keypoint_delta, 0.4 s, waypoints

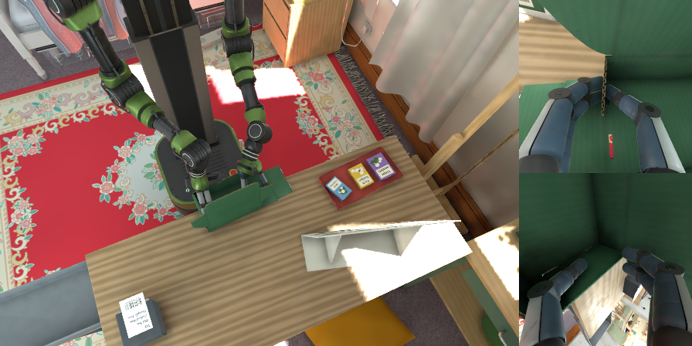R -173 1270 442, 16 65 -74, 33 -74 -58, 49, tips 0 -35 146, 12 31 147, -12 31 147. L 12 1304 513, 28 62 -73, -94 3 -33, 0, tips 0 5 143, 12 -9 146, -12 -8 147. Base. Camera 2198, 1 91 42, 100 -1 0

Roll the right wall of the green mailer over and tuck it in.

R499504496504492495494516512t500511497i500491498m500492498 L500512500498504503498504503t500478488i500521490m500519490 B500500500
